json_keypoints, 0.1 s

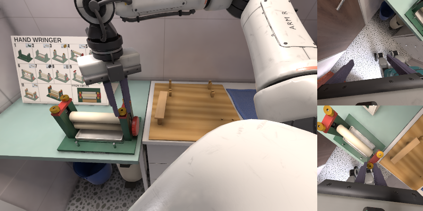R 413 -214 1043, -1 0 -100, -33 -94 0, 24. L 335 286 1177, 0 0 -100, 0 -100 0, 128. Base. Head -48 42. Camera 126 -62 1335, 50 -55 -67, -74 -67 0
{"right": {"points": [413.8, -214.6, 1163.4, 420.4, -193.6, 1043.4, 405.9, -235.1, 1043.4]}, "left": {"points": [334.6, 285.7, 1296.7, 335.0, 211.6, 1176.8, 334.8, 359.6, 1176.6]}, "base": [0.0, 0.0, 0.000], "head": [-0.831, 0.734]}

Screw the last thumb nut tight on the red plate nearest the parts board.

{"right": {"points": [414.0, -213.9, 1163.5, 425.7, -203.3, 1043.5, 402.0, -224.4, 1043.5]}, "left": {"points": [335.1, 285.8, 1296.5, 335.3, 211.6, 1176.6, 335.2, 359.6, 1176.4]}}
